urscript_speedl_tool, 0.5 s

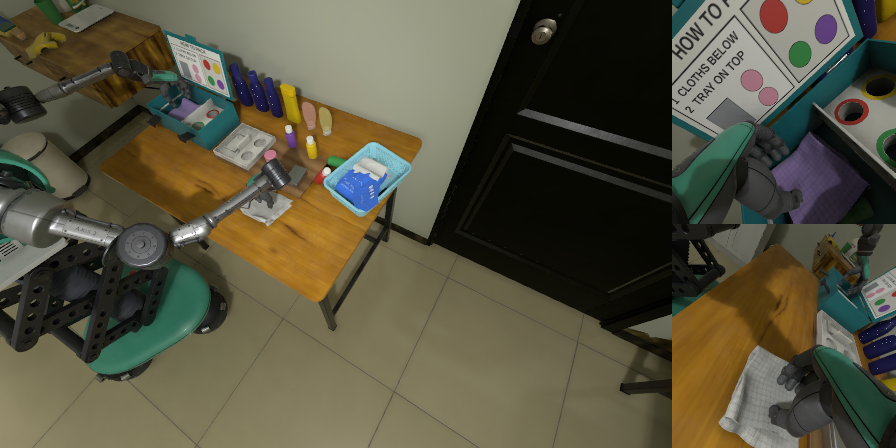R -281 784 563, 0 100 1, -77 0 63, 28, tips 15 26 124, 21 68 125, 4 68 126, -12 69 122, -28 70 109. L -658 737 1033, 0 100 2, -65 1 -76, 48, tips 15 -16 125, 21 -78 125, 4 -78 126, -13 -76 122, -28 -78 110. Base. Camera 1528, -6 86 51, 100 7 0

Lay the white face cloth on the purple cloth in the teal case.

speedl(in_tool([-0.001, 0.000, 0.002, 0.00, 0.00, 0.00]), a=5) # right
rq_move(182) # right
set_thumb([0.000, 0.000, 0.000]) # right
set_index([0.000, 0.000, 0.000]) # right
set_middle([0.000, 0.000, 0.000]) # right
set_ring([0.000, 0.000, 0.000]) # right
set_little([0.000, 0.000, 0.000]) # right
speedl(in_tool([-0.029, 0.051, -0.129, 0.13, 0.03, 0.22]), a=5) # left
rq_move(123) # left
set_thumb([0.000, 0.000, 0.000]) # left
set_index([0.000, 0.000, 0.000]) # left
set_middle([0.000, 0.000, 0.000]) # left
set_ring([0.000, -0.003, 0.000]) # left
set_little([0.000, -0.002, 0.000]) # left
set_base([0.000, 0.000, 0.000])
